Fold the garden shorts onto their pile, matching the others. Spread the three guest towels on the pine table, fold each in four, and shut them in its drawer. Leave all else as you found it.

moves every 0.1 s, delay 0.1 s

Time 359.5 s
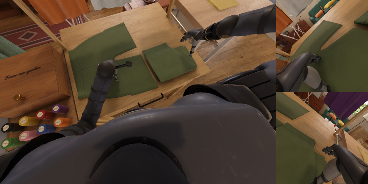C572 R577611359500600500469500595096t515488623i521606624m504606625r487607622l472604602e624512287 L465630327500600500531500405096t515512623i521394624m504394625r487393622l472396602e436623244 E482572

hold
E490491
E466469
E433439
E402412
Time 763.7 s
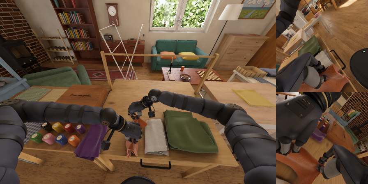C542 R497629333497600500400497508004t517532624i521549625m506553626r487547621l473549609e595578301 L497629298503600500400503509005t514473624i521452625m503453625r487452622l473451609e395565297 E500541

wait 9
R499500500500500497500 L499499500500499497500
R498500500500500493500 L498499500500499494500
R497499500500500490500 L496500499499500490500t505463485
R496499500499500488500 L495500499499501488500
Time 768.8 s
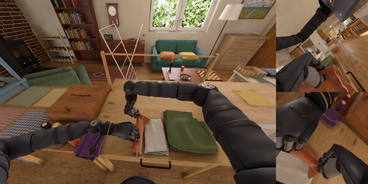C542 R501624332559581495420559507003t517532624i521549625m503551625r487547621l473549609e567561313 L500625297563577495423564507004t514470623i521449626m503451627r487452622l473451609e381588272 E500541

hold
R496501500 L496501500
R490503500 L491503501
R484505501 L484505501
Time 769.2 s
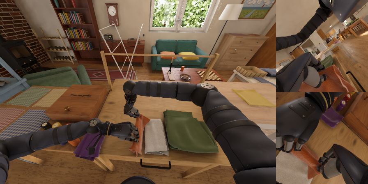C542 R499625333559581495420559507003t517532624i521549625m503551625r487547621l473549609e565561314 L498625297563577495423564507004t514470623i521449626m503451627r487452622l473451609e380588270 E500541

R480506501e479501501 L480506501
R478506501 L479506501
R478505501 L479506501
R479506501 L479506502
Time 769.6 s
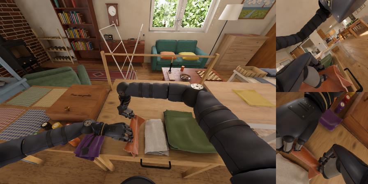C542 R491627333559580495420559507003t517532624i521549625m503551625r487547621l473549609e558562314 L490628298563577495423564507004t514470623i521449626m503451627r487452622l473451609e377587266 E500541

R479506502e478509497 L479506502
R480507502e479513496 L479508501500500501500
R481509501500500501500e481512496 L480509501500500502500
R481510501500500502500e482509496 L482510501500500502500
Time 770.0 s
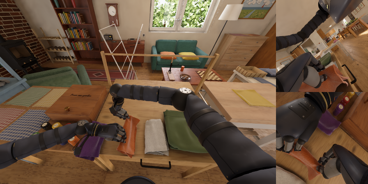C542 R481631334559581495419559506003t517532624i521549625m503551625r487547621l473549609e546567312 L480631299562578495422563507004t514470623i521449626m503451627r487452622l473451609e373585259 E500541

R482512501501500503500 L482511502500500502500
R483513501501500503500 L482513502500500503500
R483513501500500503500 L484514501500500503500
R484514501500500504500 L484514501500500504500
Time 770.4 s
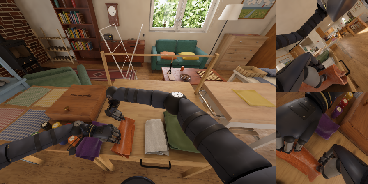C542 R473637335555583495417555507003t517532624i521549625m503551625r487547621l473549609e539571310 L472637300559580495420560507004t514470623i521449626m503452627r487452622l473451609e372584257 E500541

R484515501501500504500 L484515501500500504500
R486516501501500504500 L485516501500500505500e498496499
R486516501501500504500 L486516500500500505500e499496500
R487516501501500505500 L487516501501500504500e499498499
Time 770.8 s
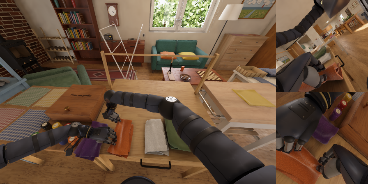C542 R466644335550587496414550507003t517532624i521549625m503551625r487547621l473549609e534576308 L465644300554584495416554507004t514470623i521450626m503452627r487452622l473451609e371582256 E500541

R488516501500500505500 L488516501501500504500
R490514500500500504500t503537483 L490513501500500504500
R493510500m502488494 L493510500500500503500
R497505500501500501500 L497505500
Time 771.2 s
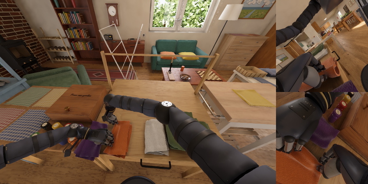C542 R461650336545589496411545507003t517533624i521550625m502551626r487547621l473549609e531579305 L460650301550587496414550507004t514470624i521450626m503452626r487452622l473451609e371583256 E500541

R499501500 L499502500
hold
Rt503537482
hold
R500500500499500500500t503535484i497480490m503490495r500502501l499501500 Lt505467486i497521490m502510494r500499500l499499500
Rt501520493i499496498m502500498r500509501l497509501 Lt503480494i499506497m501497498r500491501l498492501
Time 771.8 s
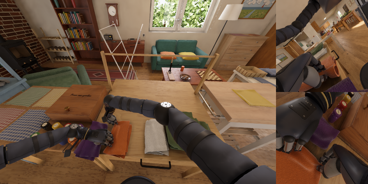C542 R461650336545589497411545507002t517533624i521550626m501550625r487547621l473549609e531580305 L460651301549587496413550508005t514470624i521450626m503452626r487452622l473451609e371583256 E500541

R500500500500500500500t499497499i500513501m501516500r499519502l498521501 Lt501501500i500485501m501481500r498478501l498478501
Rt498486500i499522500m501519500r500527501l500525500 Lt501511501i500476500m501479500r499476501l500476500
Rt498482501i499521499m502516499r501520500 Lt501515501i499477498m502478499r501485500l501484499
Ri499517498m502514499r501510498 Li499484498m501487499r502491499l501492499
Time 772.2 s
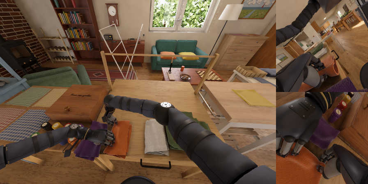C542 R461651336545589496411545507024t516527624i521566626m503566626r487569623l471571610e531580305 L460651301549587496413549507026t515475624i521433626m503433626r486431623l471430610e371583256 E500541

Rt499494500i500507499m501507500r501504499l501504499 Lt500504500i500495499m501494499r501495499l501494499
Rt500499500i500501500 Lm500499500
Rt500501500r500501500 Li500502501
hold
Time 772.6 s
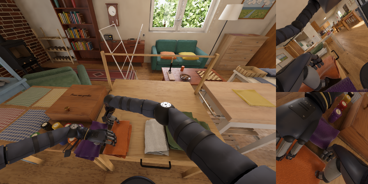C542 R461650336545589496411545507044t515517624i521576625m504576625r488576622l473578609e531580305 L460651301549587496413549507043t515482624i521424625m504424625r487424622l472422609e371583256 E500541

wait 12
R500499500 L500499500
R500498500 L500498500
R498496500 L499496500
R497494500 L497494500
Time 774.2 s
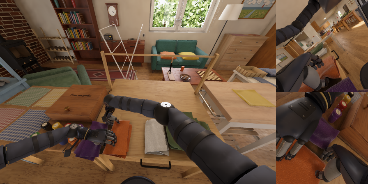C542 R460650336545589496411545507042t515518625i521575625m504575625r488576622l473578609e530579305 L460650301549587496413549507042t515482624i521425626m504424625r487424622l472422609e371582255 E500541

R496491500500500501500 L496491500500500501500
R495489500 L495489500
R494488501500500502500 L495488500500500502500
R493487501500500502500 L495487500500500502500
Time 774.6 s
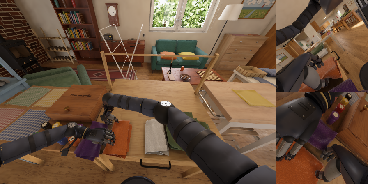C542 R459647336544590496411544507042t515518625i521575625m504575625r488576622l473578609e530578306 L458647301548587496413549507042t515482624i521425626m504424625r487424622l472422609e370580254 E500541

R496486500500501503500 L495486501500499502500
R500484500501503505500 L495485502500495502500
R505482502502504508500 L495484503500492502500
R510481503502506510500e534495511 L495484505500489502500
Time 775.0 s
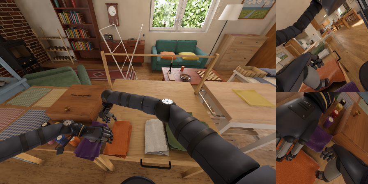C542 R457639336538593496408538510042t515518625i521575625m504575625r488576622l473578609e536575308 L455640301545589499411545503042t515482624i521425626m504424625r487424622l472422609e367573251 E500541

R516480505501507511500e542495510 L495483508500487502500
R521479506501507512500 L495483510500487502500
R522480506501507511500 L496484511500488502500
R519483505501505509500 L497487510500491502500
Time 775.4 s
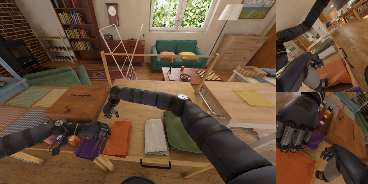C542 R464631338521598496404521521042t515518625i521575625m504575625r488576622l473578609e554574312 L453633306542591507410542486042t515482624i521425626m504425625r487424622l472422609e365567246 E500541

R513489504501503506500 L498491507500494501500
R506495502 L499496503
L499499501
hold
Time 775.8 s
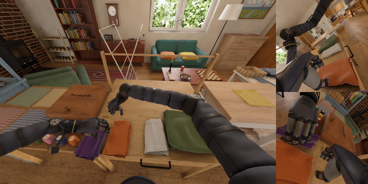C542 R468626340513599497404514525042t515518625i521575625m504575625r488576622l473578609e560574312 L452629308540591510411541479042t515482624i521425626m504424625r487424622l472422609e364565246 E500541

hold
R509499501501503502500 L500498502500497501500
R518497503502507504500 L500496505500494501500
R529494505503510505500 L500494508500490500500
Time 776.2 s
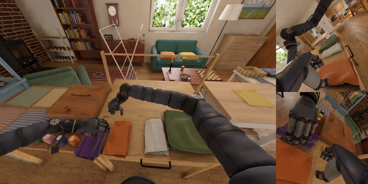C542 R471626340511599497405512528042t515518625i521575625m504575625r488576622l473578609e566575311 L452629309539591511412541477042t515482624i521425626m504425625r487424622l472422609e365565245 E500541

R536493506504512507500 L500493511500488500500
R539493507505513508500e548501489 L500493512500487500500
R539493507505514508500 L500493512500486500500
R538493507504514508500 L499494512500486500500
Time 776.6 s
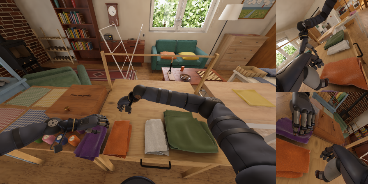C542 R485623343501600503411499546042t515518625i521575625m504575625r488576622l473578609e586575306 L451626314537591518418541461042t515482624i521425626m504424625r487424622l472422609e364563244 E500541

R536495506504513507500 L500494512500487500500
R531496505504511506500 L500495510500489500500
R526497504503509505500 L500496507500491500500
R523497503503508504500 L500497507500492500500
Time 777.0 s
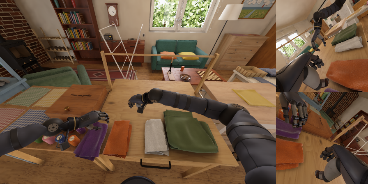C542 R500620346491599510422486561042t515518625i521575625m504575625r488576622l473578609e600578298 L451623319533591524426541446042t515482624i521425626m504425625r487424622l472422609e364561244 E500541

R523497503503508504500 L500497507500492500500
R524498503503509505500 L501497507500491500500
R525498504503509505500 L501498508500491500500
R529498504504511505500e521502480 L501498509500489500500
